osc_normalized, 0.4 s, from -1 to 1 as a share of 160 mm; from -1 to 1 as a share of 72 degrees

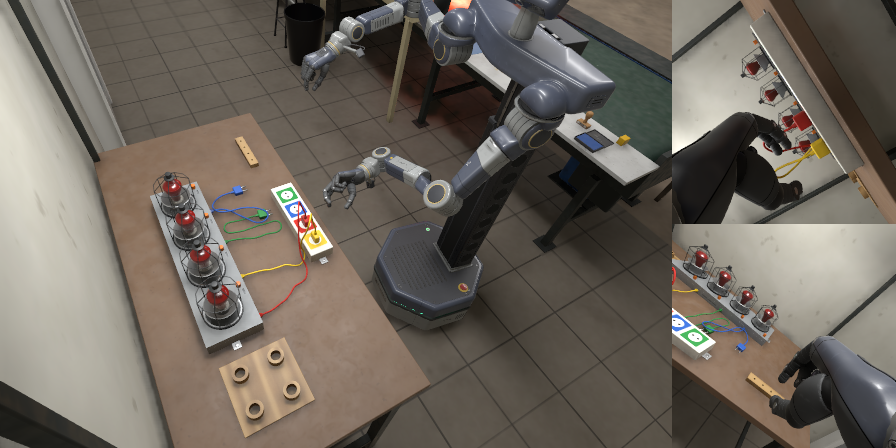R 523 -351 278, 33 10 -94, 90 28 34, 9, tips 15 30 124, 16 63 125, 6 44 74, -10 40 66, -21 39 59. L 549 47 100, 52 85 -13, -85 52 3, 42, tips 15 -18 125, 24 -75 125, 6 -75 125, -10 -40 66, -21 -39 60. Base. Camera 912 873 1117, -25 -57 -78, -94 33 6

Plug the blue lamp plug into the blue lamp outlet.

[0.000, 0.002, 0.001, 0.000, 0.000, 0.000, 0.82, 0.000, 0.000, 0.000, 0.000, 0.000, 0.000, 0.000, 0.000, 0.000, 0.000, 0.000, 0.000, 0.000, 0.000, 0.000, 0.000, 0.002, 0.000, 0.000, 0.000, 0.000, 0.12, 0.000, 0.000, 0.000, 0.000, 0.000, 0.000, 0.000, 0.000, 0.000, 0.000, 0.000, 0.000, 0.000, 0.000, 0.000, 0.075, -0.740, 0.160]
